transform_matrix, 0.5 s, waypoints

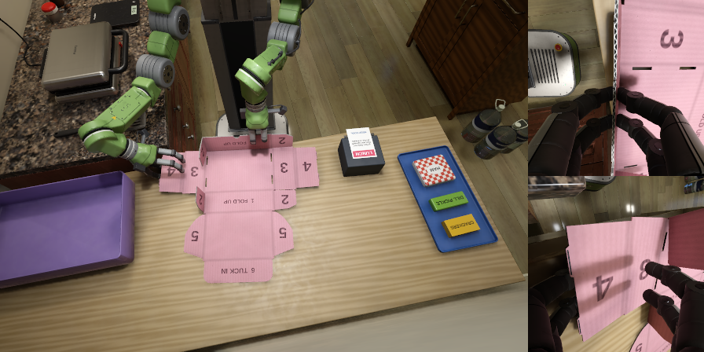R 530 -223 38, -1 54 -84, 0 84 54, 68, tips 18 -43 147, 18 41 146, -18 41 146, -18 -41 146. L 450 74 78, 10 0 -99, 99 0 10, 0, tips 18 5 145, 18 -6 146, -18 -7 145, -18 5 146. Base. Camera 987 109 897, -43 -3 -90, 3 100 -4
right matrix: -1.000 -0.002 -0.007 0.530 -0.005 0.841 0.541 -0.223 0.005 0.541 -0.841 0.038; gripper: 0.068; thumb: 0.018 -0.043 0.147; index: 0.018 0.041 0.146; middle: -0.018 0.041 0.146; ring: -0.018 -0.041 0.146
left matrix: 0.004 0.995 0.101 0.450 1.000 -0.004 0.001 0.074 0.001 0.101 -0.995 0.078; gripper: 0.000; thumb: 0.018 0.005 0.145; index: 0.018 -0.006 0.146; middle: -0.018 -0.007 0.145; ring: -0.018 0.005 0.146
base: 0.000 0.000 0.000

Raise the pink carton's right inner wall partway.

right matrix: -1.000 -0.001 -0.008 0.530 -0.005 0.839 0.544 -0.192 0.006 0.544 -0.839 0.055; gripper: 0.066; thumb: 0.018 -0.040 0.147
left matrix: 0.005 0.995 0.100 0.450 1.000 -0.005 -0.003 0.073 -0.003 0.100 -0.995 0.048; gripper: 0.001; thumb: 0.018 -0.023 0.125; index: 0.018 0.038 0.109; middle: -0.018 0.035 0.111; ring: -0.018 -0.038 0.110
